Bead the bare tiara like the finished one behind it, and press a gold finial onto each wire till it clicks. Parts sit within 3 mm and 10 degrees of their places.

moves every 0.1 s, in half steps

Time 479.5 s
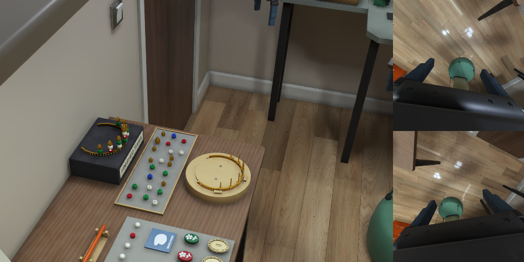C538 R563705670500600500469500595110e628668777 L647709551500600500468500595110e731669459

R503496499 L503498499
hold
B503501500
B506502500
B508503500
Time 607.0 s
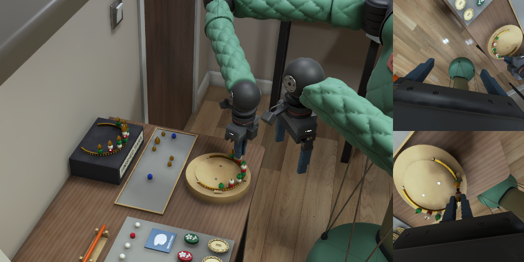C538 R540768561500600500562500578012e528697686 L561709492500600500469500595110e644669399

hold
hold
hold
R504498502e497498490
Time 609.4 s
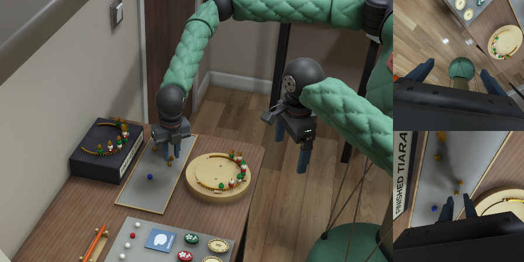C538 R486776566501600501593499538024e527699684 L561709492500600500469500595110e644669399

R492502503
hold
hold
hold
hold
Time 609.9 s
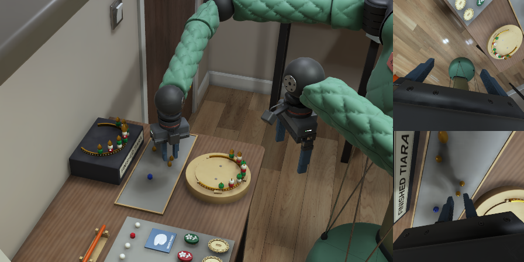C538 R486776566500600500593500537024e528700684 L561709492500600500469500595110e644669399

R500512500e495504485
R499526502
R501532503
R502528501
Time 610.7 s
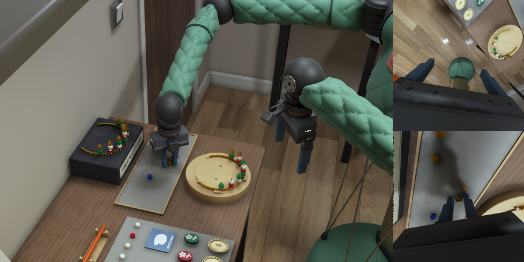C538 R486783566500600500593500537024e528702683 L561709492500600500469500595110e644669399

hold
hold
R501496503
R504492502
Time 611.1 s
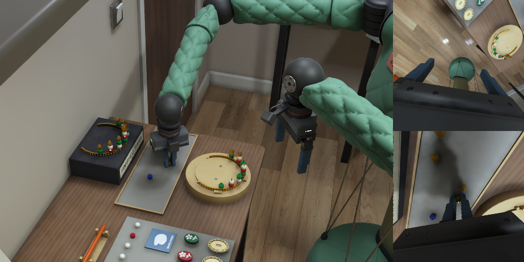C538 R486783566500600500593500537012e528702683 L561709492500600500469500595110e644669399

R511476500
R523456496
R546440493
R570434487
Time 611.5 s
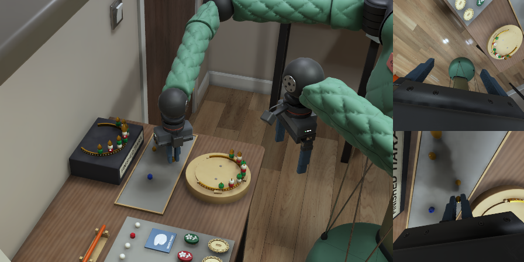C538 R490776565500600500593500537012e528699684 L561709492500600500469500595110e644669399

R586436485
R592444481
R596456481
R600460478e493490484
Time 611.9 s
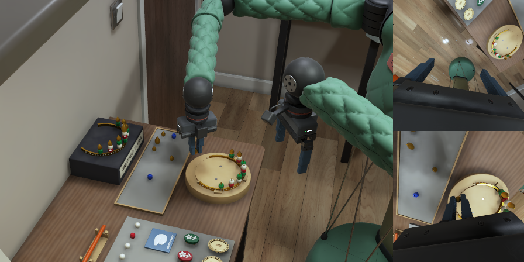C538 R509765561500600500593500538012e528695685 L561709492500600500469500595110e644669399

R601466481e492488482
R603472479
R603484481
R600492482
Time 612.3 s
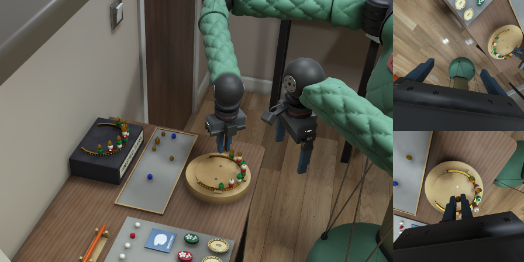C538 R529760557500600500593500537012e526693682 L561709492500600500469500595110e644669399

R584502485
R558508489
R531508498
R513502501
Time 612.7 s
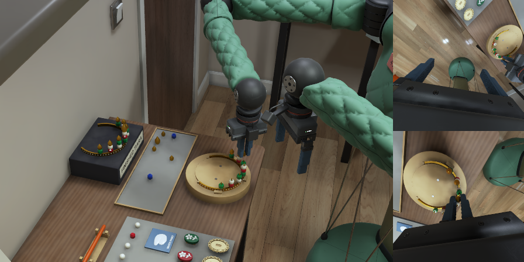C538 R542761554500600500593500537012e525695678 L561709492500600500469500595110e644669399

hold
hold
R501506503
R501516503
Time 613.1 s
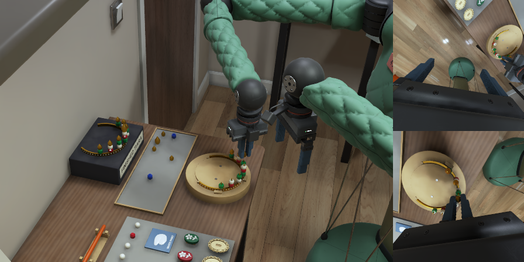C538 R542762554500600500593500537012e525696678 L561709492500600500469500595110e644669399

R501522503
R501520503
R501516503
R502514501
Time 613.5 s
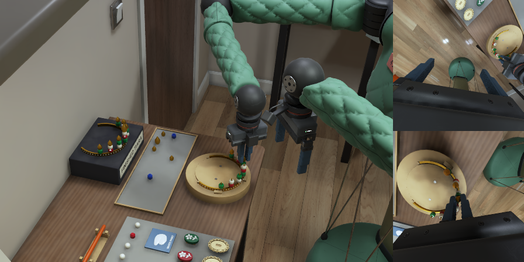C538 R542767554500600500593500537012e525698678 L561709492500600500469500595110e644669399

R502514501
R502518501e500510496
R501518503e500506496
Re500506496
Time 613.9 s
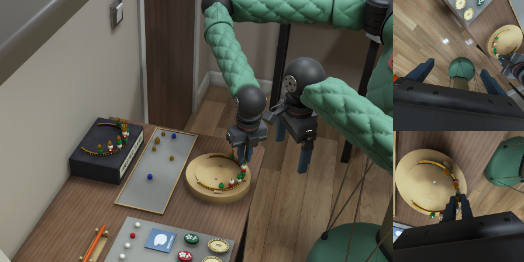C538 R542767554500600500593500538012e525698678 L561709492500600500469500595110e644669399

R501514503
hold
R501512503
R501504503
R501498503
R500492504
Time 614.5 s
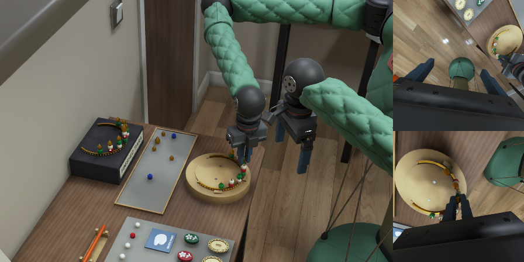C538 R542768554500600500593500538012e525698678 L561709492500600500469500595110e644669399

R500488504
hold
hold
hold
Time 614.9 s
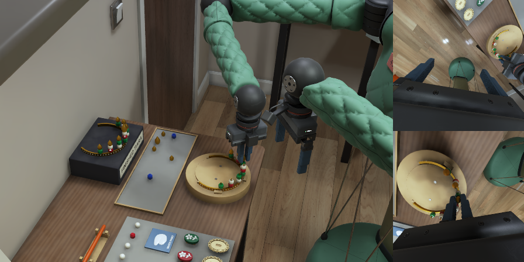C538 R542766554500600500593500537012e525697678 L561709492500600500469500595110e644669399

hold
R502494501
R502492501
R502498501
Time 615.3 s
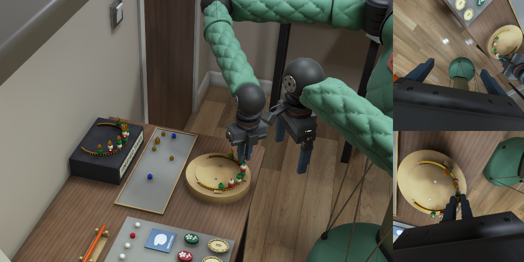C538 R542766554500600500593500537012e525697678 L561709492500600500469500595110e644669399

R502508501500500500512
hold
R501502503
hold
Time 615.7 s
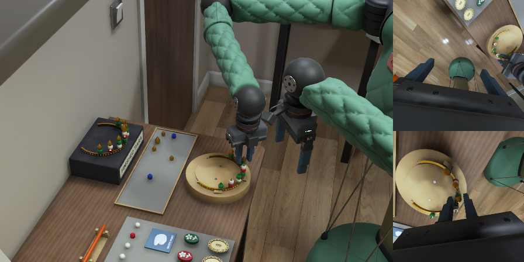C538 R542767554500600500593500537024e525698678 L561709492500600500469500595110e644669399

R501496503
R501486503
R501474503
R501468503
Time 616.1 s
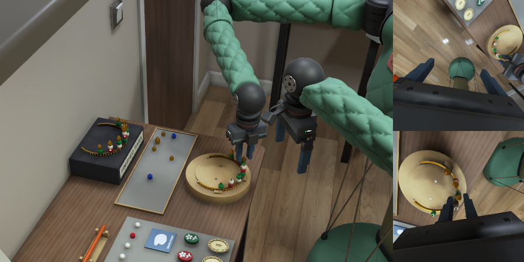C538 R542764554500600500593500537024e525697678 L561709492500600500469500595110e644669399

R501472503
R503482503
hold
R501496503
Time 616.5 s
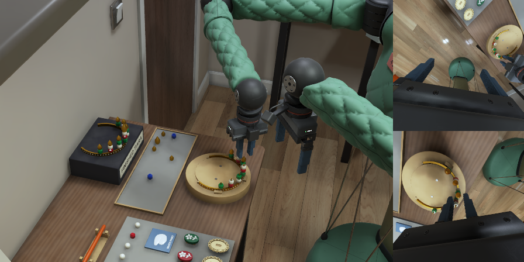C538 R542761554500600500593500537024e525695678 L561709492500600500469500595110e644669399

R499498502500500500476
hold
hold
hold
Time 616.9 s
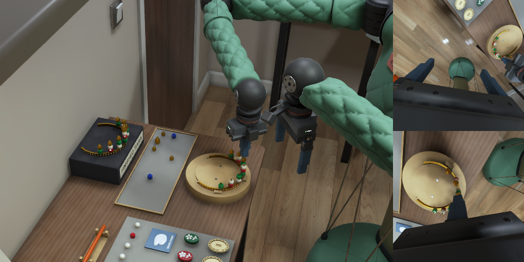C538 R542761554500600500593500537000e525695678 L561709492500600500469500595110e644669399

hold
R503504503
R501510503
R501516503
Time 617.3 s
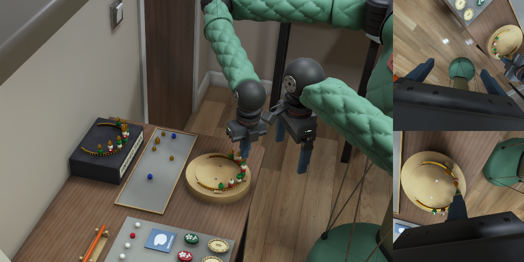C538 R542763554500600500593500537000e525696678 L561709492500600500469500595110e644669399

R501516503
R501524503
R501530503
hold
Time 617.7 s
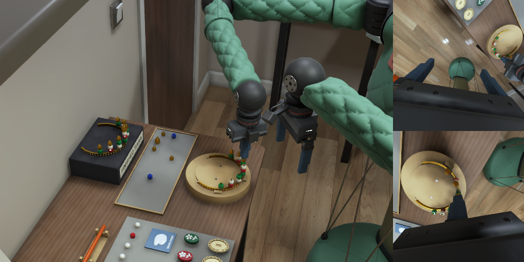C538 R542763554500600500593500538000e525696678 L562708492500600500469500595110e644669399

R501526503
R501514503
R501502503
R501494503
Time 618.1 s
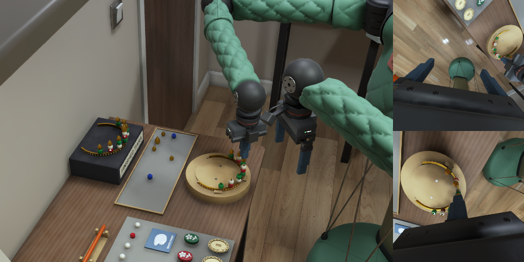C538 R542763554500600500593499538000e525696678 L561709492500600500469500595110e644669399

R504488502500500500525
R506486502
hold
hold
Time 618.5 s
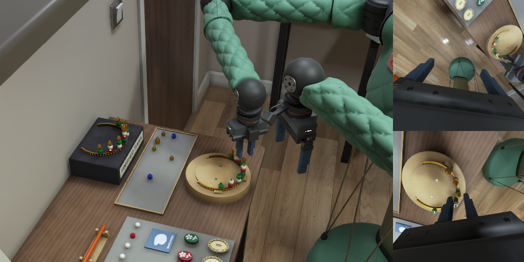C538 R542761554500600500593499538025e525695678 L561709492500600500469500595110e644669399

R501500503
R499514502
R499528502
R501526503
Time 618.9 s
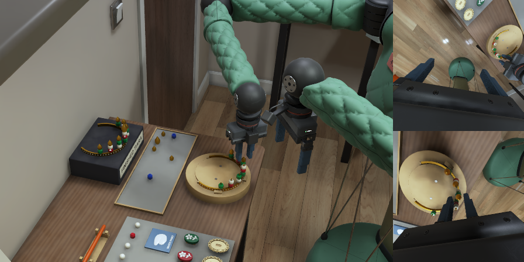C538 R542765554500600501593499538025e525697678 L561709492500600500469500595110e644669399

R503516503
hold
R502500501
hold
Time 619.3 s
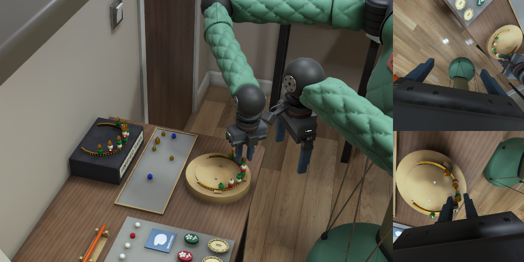C538 R542767554500600501593499538025e526698678 L561709492500600500469500595110e644669399

R501498503499500502475
R501498503
hold
hold
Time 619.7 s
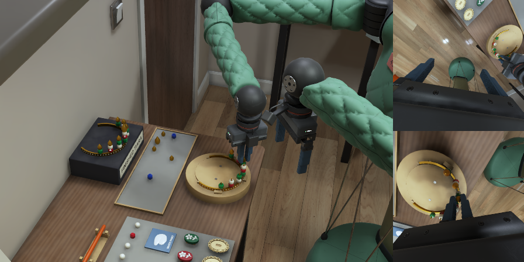C538 R542767554500600500593500538012e526698678 L561709492500600500469500595110e644669399

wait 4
R501492503
R500490504
R500490504
R501494503
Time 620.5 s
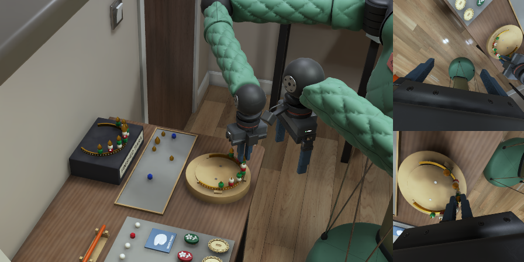C538 R542766554500600500593500538012e526698678 L561709492500600500469500595110e644669399

hold
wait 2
R502500501
R502504501498500499512e500504496
Re500502496
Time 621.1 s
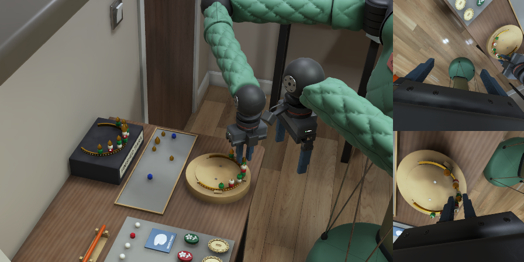C538 R542767554500600500593500538024e526698678 L561709492500600500469500595110e644669399

hold
hold
R501496503
R501476503
R498454504
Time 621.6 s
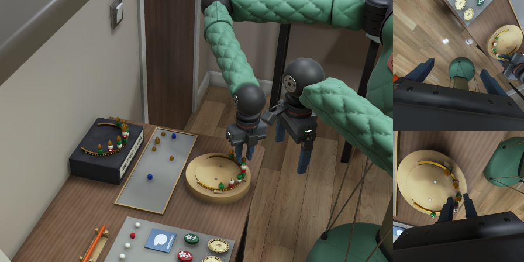C538 R542765554500600500593500538024e526697678 L561709492500600500469500595110e644669399

R484450508500492500500
R464462515500484500500
R438486525500474500500
R421504530500468500500
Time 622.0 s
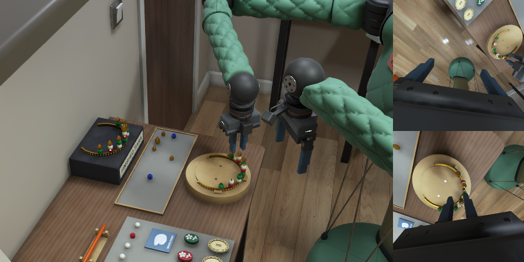C538 R537758556500600500590500545024e526693682 L561709492500600500469500595110e644669399

R414520532500464500500
R413524534500464500500e507500520
R413528534499464502500
R414528532499464502500
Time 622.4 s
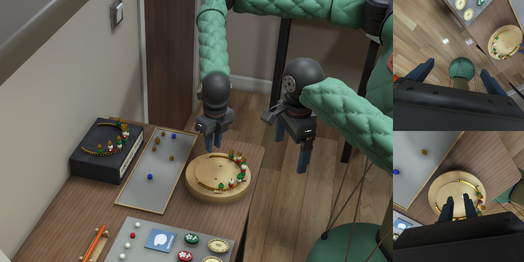C538 R517763563501600500573500568024e528693688 L561709492500600500469500595110e644669399

R411532533499464502500
R414534532500464500500
R416536531502464501500
R419534530501466503500
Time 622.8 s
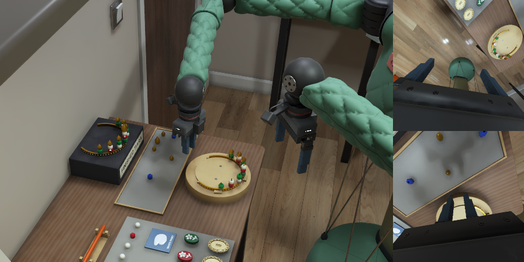C538 R499771569501600500554499584024e529695690 L561709492500600500469500595110e644669399

R431530526499470502500
R451520519499478502500
R474510511499488502500
hold
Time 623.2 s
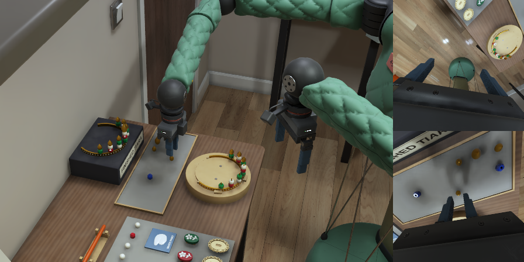C538 R487776573500600500539500592024e530697691 L561709492500600500469500595110e644669399

R502498501500500500500
hold
R502500501
R502512501
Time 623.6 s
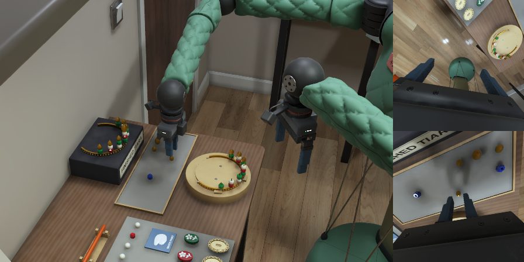C538 R487776573500600500539500592024e530697690 L561709492500600500469500595110e644669399

R502526501
R502534501
R502530501
R502518501
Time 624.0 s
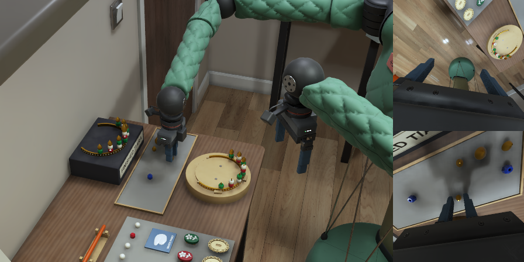C538 R487782573500600500539500592024e530700690 L561709492500600500469500595110e644669399

hold
hold
R504496502500500500476
hold
R502498501
